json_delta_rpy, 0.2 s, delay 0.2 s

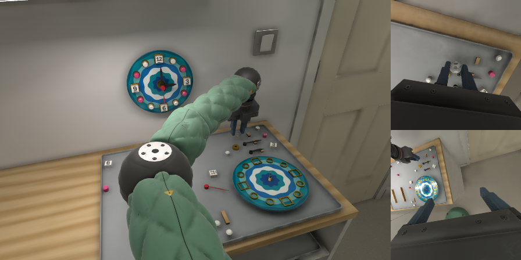R 596 -507 351, 36 10 -93, -17 -97 -17, 110. L 937 -242 53, 13 -2 -99, -19 -98 0, 27. Camera 329 244 583, 73 -38 -57, -47 -88 -2

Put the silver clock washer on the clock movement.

{"left": {"position": {"x": -45.0, "y": 9.3, "z": 9.2}, "grip": 0.00}}
